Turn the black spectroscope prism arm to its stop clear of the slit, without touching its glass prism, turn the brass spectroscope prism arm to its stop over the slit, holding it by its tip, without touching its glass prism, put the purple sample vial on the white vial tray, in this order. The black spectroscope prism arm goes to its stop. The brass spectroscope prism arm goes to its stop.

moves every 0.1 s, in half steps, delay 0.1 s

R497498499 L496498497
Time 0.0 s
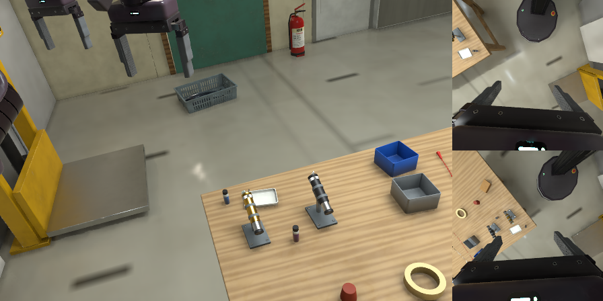C535 R459564403500600500406500534110e427497334 L391564468500600500406500535110e313487430

R496502497 L497502499
R496512497e502512504 L497512499e505516502
R497524499e502526504 L497524499e503530501
R497536499e502538504 L497536499e503540501
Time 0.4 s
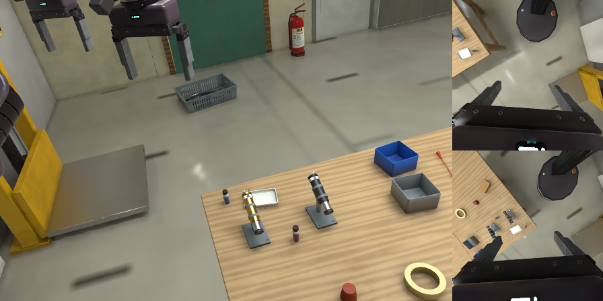C535 R459567403500600500406500534110e428500334 L391567468500600500406500535110e314490430

R497544499e505544502 L497544499e504544503
R496550497e509546500 L495552498e504546504
R496544497e504544500 L496546497e504542503
R497538499e502540504 L496538497e503542501
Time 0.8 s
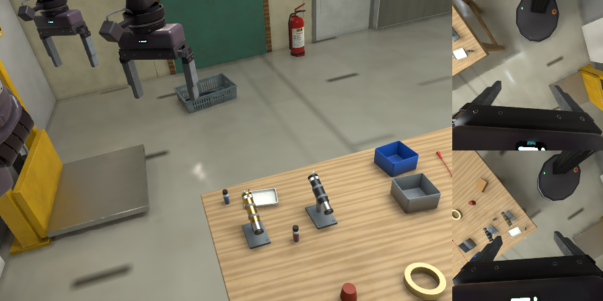C535 R459578403500600500406500534110e428510334 L391578468500600500406500535110e314499430

R496538500e502540504 L495536498e503542501
R495538498e502540504 L497538499e505542502
R497538499e502540504 L497540499e505542502
R499538498e502540504 L497540499e504542500
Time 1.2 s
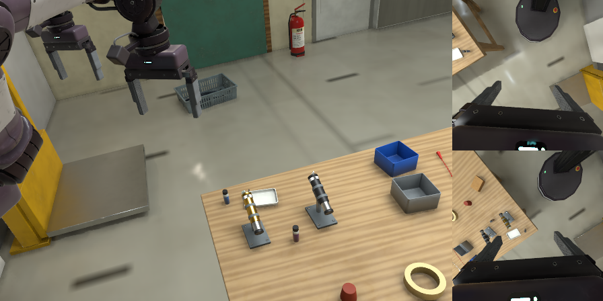C535 R459588403500600500406500534110e428519334 L391588468500600500406500535110e314508430

R497540499e502540504 L497540499e503542501
R496538497e501540502 L496536497e503542501
R496538497e502540504 L496538497e503542501
R497538499e502540504 L497540499e504542503
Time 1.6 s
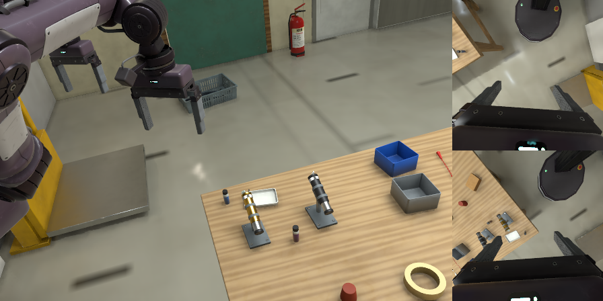C535 R459596403500600500406500534110e428528334 L391596468500600500406500535110e314517430

R497536499e502538504 L497538499e504542503
R497528499e498534505 L497530499e504540498
R497518499e495526507 L496518497e503532496
hold
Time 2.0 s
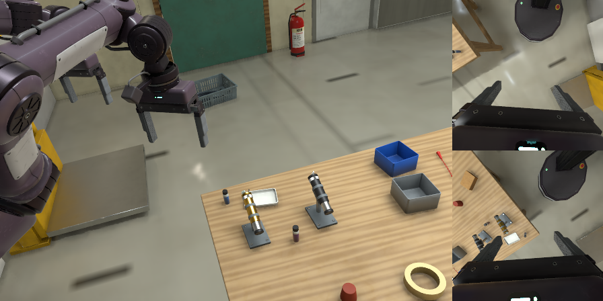C535 R459603403500600500406500534110e427536334 L391603468500600500406500535110e313525430

L497498499
hold
hold
L497500499
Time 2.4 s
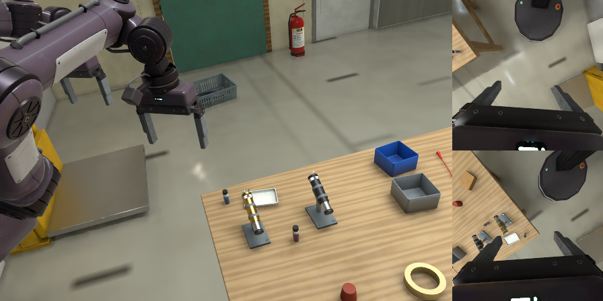C535 R459603403500600500406500534110e427536334 L391602468500600500406500535110e314525430

R506504499501494497489
R532520497505478488500
R559538497507462478474
R578548499508450471500
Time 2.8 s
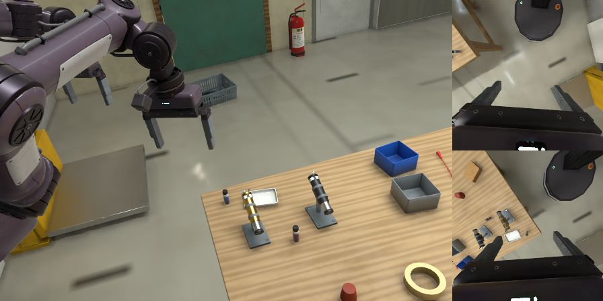C535 R466607403508600503402507519093e429538332 L391602468500600500406500535110e313525430

R588552500508442467475
R589554502505440462500e527546469
R588550505502440459482e528548470
R584546507496440457500e528552472
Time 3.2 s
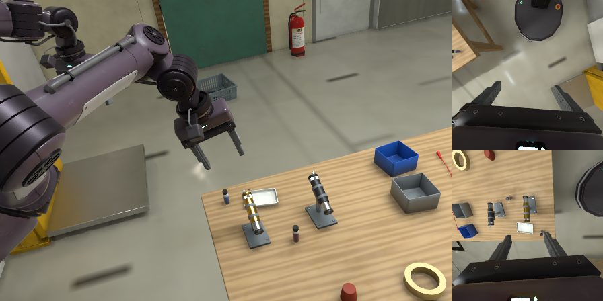C535 R486619404530594516409533476054e434547325 L391602468500600500406500535110e313525430

R580542507493440454481e521546476
R574540509491442451500
R570536509488446450482
R564532510484450450500
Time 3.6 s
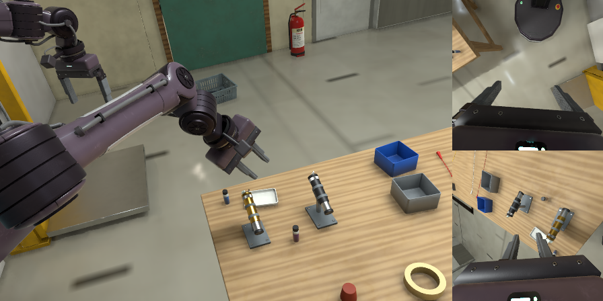C535 R504629406551582527443556439021e437554322 L391602468500600500406500535110e313525430

R560528512480452447493
R558526513477454446500
R555522515476458445500
R548518516475462446500
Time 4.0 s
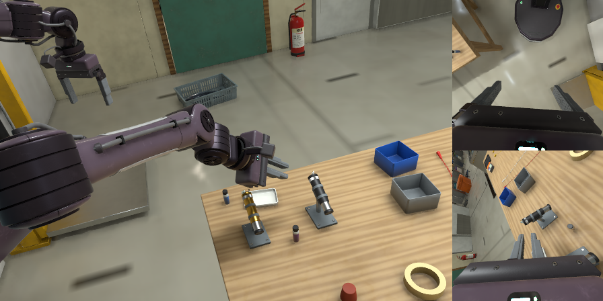C535 R518636410571560537498555416014e440556323 L391602468500600500406500535110e313525430

R545518518475468450500
R549522522482478464500
R549526522490488480500
R539522519
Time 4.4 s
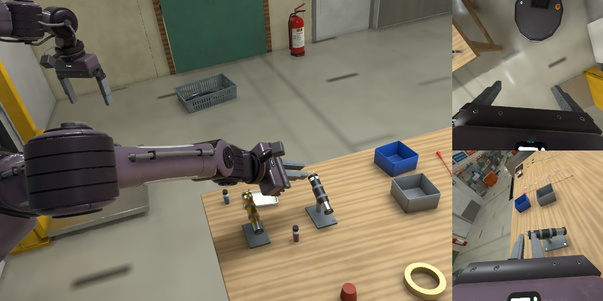C535 R528641415577549541520543412014e448560329 L391602468500600500406500535110e313525430

R524512512
R507502505
R498498501
hold
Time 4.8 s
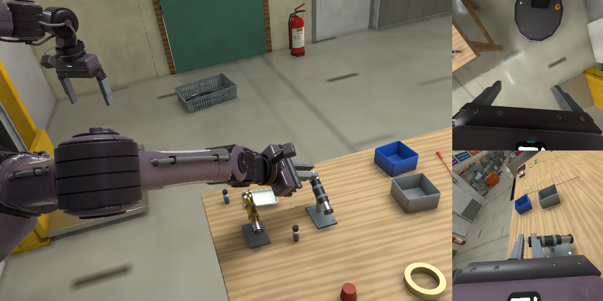C535 R531643416577548541521542412014e450563330 L391602468500600500406500535110e313525430

hold
hold
hold
R496496497
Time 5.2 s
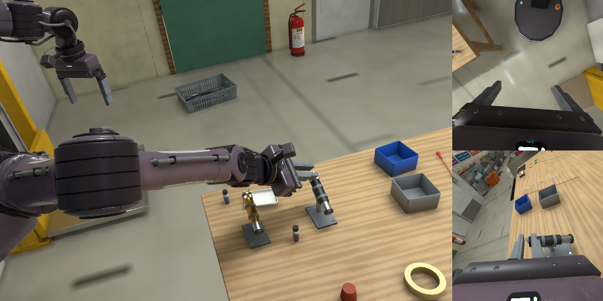C535 R531643416577548541521542412014e450563331 L391602468500600500406500535110e313525430

hold
hold
hold
R500496500501500497500
R502494504
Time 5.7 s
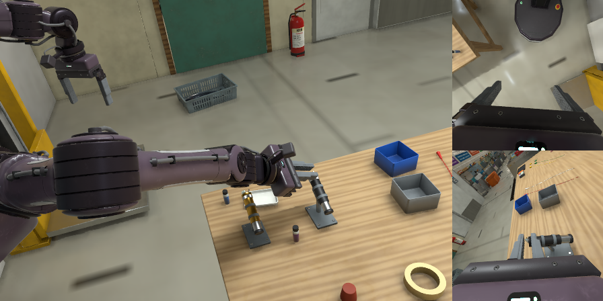C535 R531642416577548541521542412014e450563331 L391602468500600500406500535110e313525430

R504496503500502500500
hold
hold
R497498499
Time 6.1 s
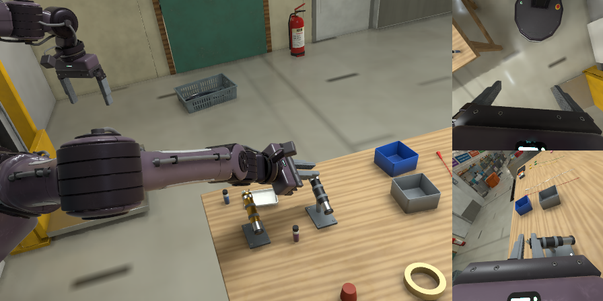C535 R532642417578548541520542412014e451564331 L391602468500600500406500535110e313525430

R497498499499500498497
hold
hold
hold
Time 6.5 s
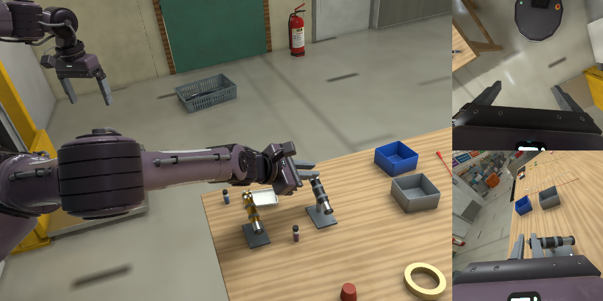C535 R532642417578548541521542412011e451564331 L391602468500600500406500535110e313525430

hold
R497498499500500500497
hold
R499496498500500500497
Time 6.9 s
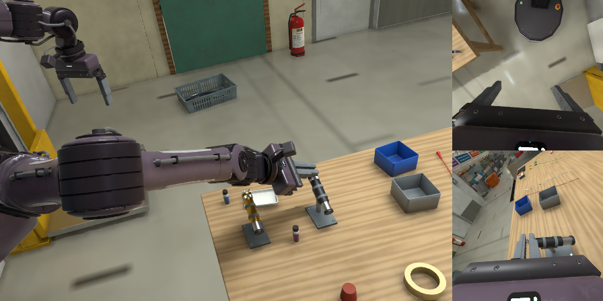C535 R532642417578548541520542411004e451564331 L391602468500600500406500535110e313525430

hold
R497496499
R497496499502500499500
hold
R497496499500500500507
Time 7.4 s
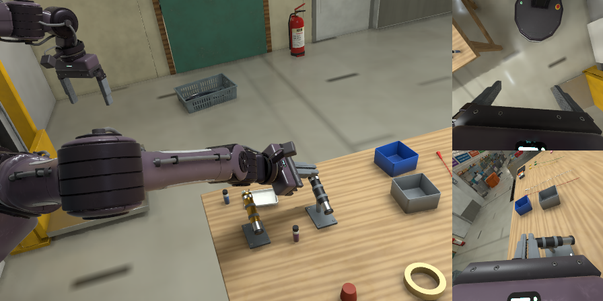C535 R532642417578548541520542412004e451564331 L391602468500600500406500535110e313525430

hold
hold
hold
hold
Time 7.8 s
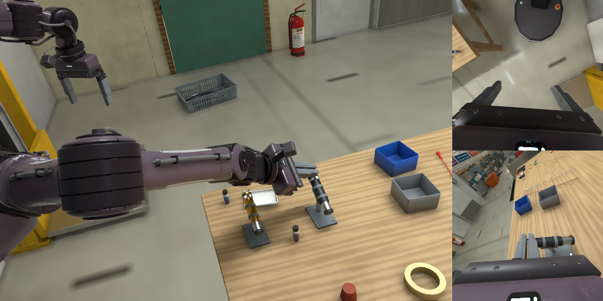C535 R532642417578548541520542411004e451564331 L391602468500600500406500535110e313525430

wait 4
R497494499
hold
hold
R497494499500496504500
R498494501498494510500
R500494500497492515500
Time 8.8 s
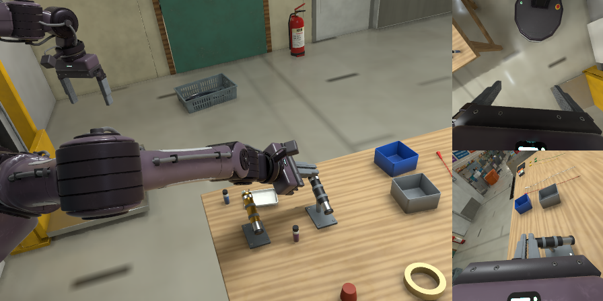C535 R532642417574552542521542412004e450563331 L391602468500600500406500535110e313525430

R500496500497490520500
R500496500496490522500
R500496500496490522500
R500496500496488522500
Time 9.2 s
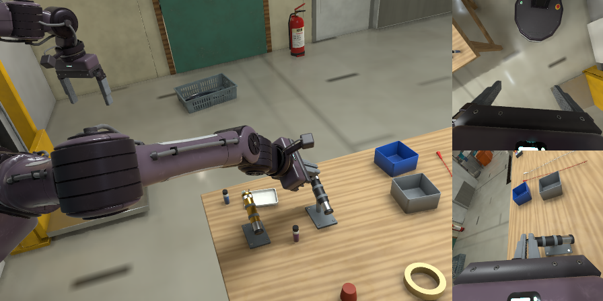C535 R533643417560566545520542411004e450563331 L391602468500600500406500535110e313525430

R500496500495488521500
R500496500495490521500
R500496500496490522500
R499498503497490521500
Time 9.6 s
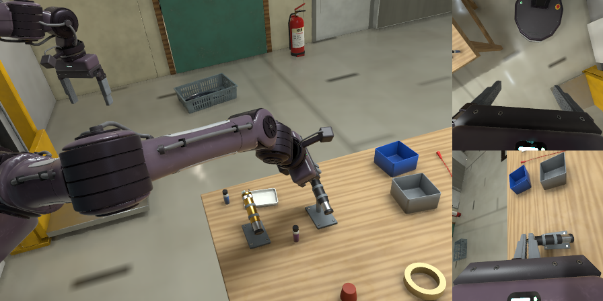C535 R533643417542578546520542411004e453564334 L391602468500600500406500535110e313525430

R499498503497488520500
R499498503496488522500
R500498500496490522500
R500498500496490522500
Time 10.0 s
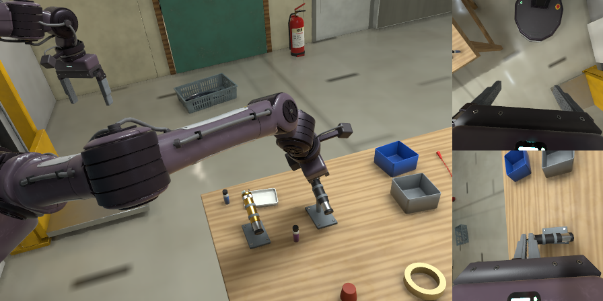C535 R534643418523586546521542412004e457567339 L391602468500600500406500535110e313525430

R500498500496488522500
R500500500495490521500
R500500500495490521500
R500500500495490521500
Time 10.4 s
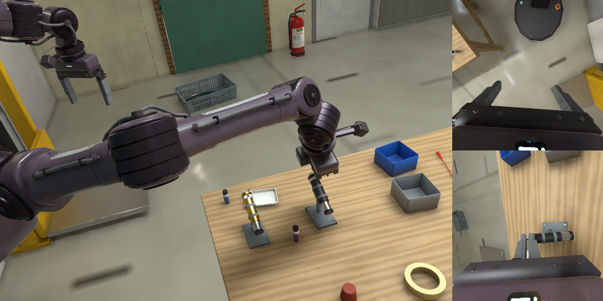C535 R534644418503590544520542412004e462567352 L391602468500600500406500535110e313525430

R501500502495490521500
R501502502495488521500
R501502502495488521500
R501502502496490518500
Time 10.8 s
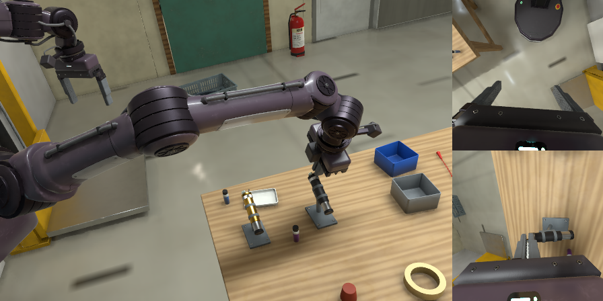C535 R534644418482590540520543412004e464568369 L391602468500600500406500535110e313525430

R501502502497492515500
R501502502496494511500
R500500500496496506500
R498500501
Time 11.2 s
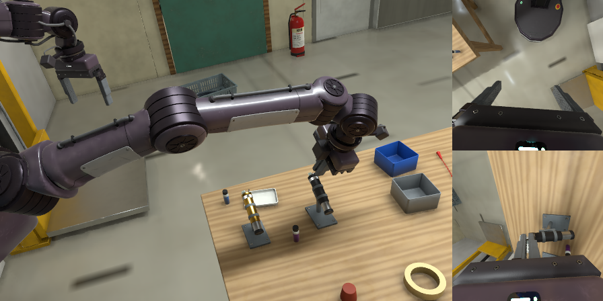C535 R534645419470589536521542412004e466575378 L391602468500600500406500535110e313525430

R498500501500500500500
hold
hold
R498500501501500497510
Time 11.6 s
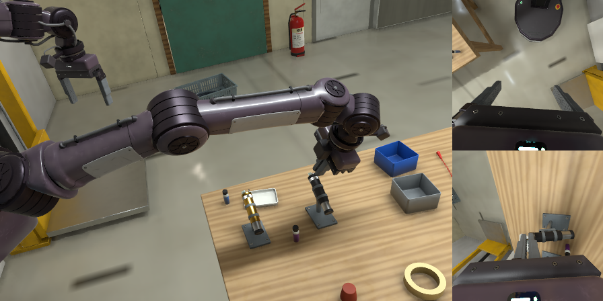C535 R534645419470588536520543412004e466576378 L391602468500600500406500535110e313525430

R498500501501500497509
hold
hold
R496496497
R496478488496504502500
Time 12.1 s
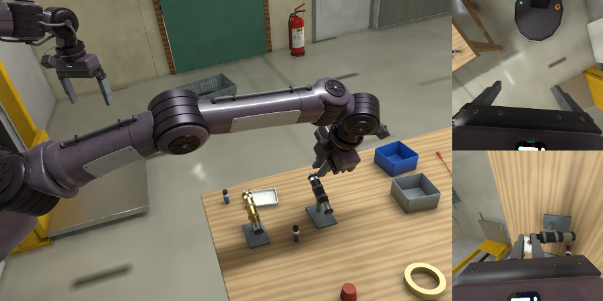C535 R535645420470589536521543412013e466575378 L391603468500600500406500535110e313525430

R493462481491508505500
R478464482481518512500e493482513
R458476488471528519500
R448482490464534523500
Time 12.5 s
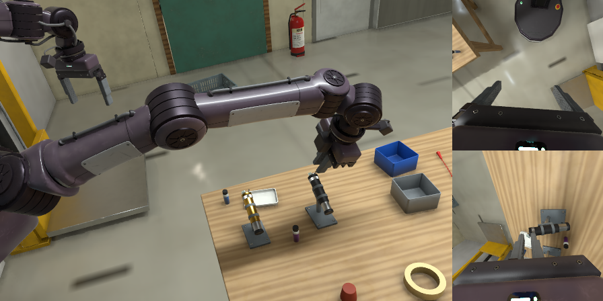C535 R532639416468590530509534406013e464570381 L391602468500600500406500535110e313525430

R446486491463536523500
R445490490462536522500e488484533
R445492490461536520500e487482531
R447492489460534518500e484482531
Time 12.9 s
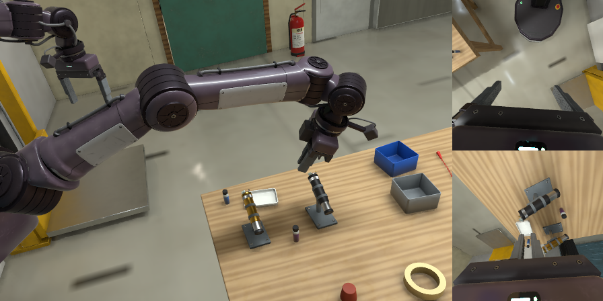C535 R521637414459590514478505403013e461564387 L391602468500600500406500535110e313525430

R447494489456534515500e484482531
R447496489457534513500e483486533
R448496490456534511500e483488533
R448500490455534509500e482490531
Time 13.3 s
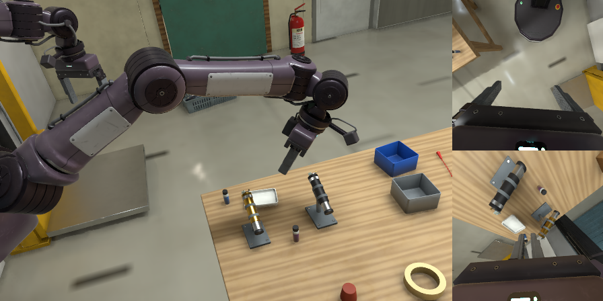C535 R509636412450586495452467419013e456559393 L391602468500600500406500535110e313525430

R448500490454532506500e482490531
R450502490454530506500e483496533
R450504490456528507500e486504534
R459518490467512515500e499528534
